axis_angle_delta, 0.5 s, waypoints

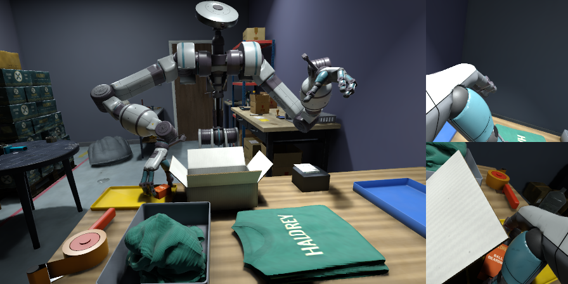R 551 -319 37, 13 15 -98, 75 -66 0, 79, tips 22 8 153, 30 107 154, 6 107 154. L 660 310 412, 50 -58 -65, -85 -46 -25, 119, tips 21 13 152, 30 -130 154, 6 -130 154. Base. Camera 1473 -172 473, -96 8 -26, 9 100 -3

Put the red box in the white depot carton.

right position: 0.0 0.0 -0.8; rotation: -0.06 -0.95 -0.31 0.1; gripper: 6.6; thumb: 0.0 0.3 0.0; index: 0.0 -0.5 0.0; middle: 0.0 -1.0 0.0
left position: 0.0 0.0 0.0
base: 0.0 0.0 0.0
